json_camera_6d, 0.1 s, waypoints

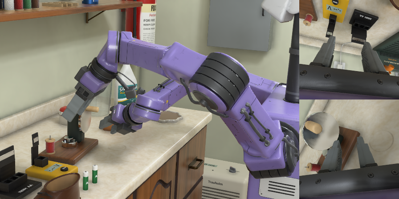R -130 86 1571, -60 30 74, 79 38 48, 33. L -192 31 1264, -57 75 34, -26 23 -94, 55. Camera 561, 4 -97 -25
{"right": {"position": [-0.130, 0.086, 1.571], "rotation": [0.138, -0.873, 0.469, 0.786, 0.385, 0.485], "gripper": 0.033}, "left": {"position": [-0.192, 0.031, 1.264], "rotation": [0.779, 0.624, -0.063, -0.258, 0.227, -0.939], "gripper": 0.055}}

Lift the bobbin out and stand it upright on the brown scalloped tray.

{"right": {"position": [-0.189, 0.104, 1.529], "rotation": [-0.056, -0.994, 0.096, 0.753, 0.022, 0.658], "gripper": 0.033}, "left": {"position": [-0.192, 0.031, 1.264], "rotation": [0.775, 0.629, -0.062, -0.258, 0.225, -0.940], "gripper": 0.056}}
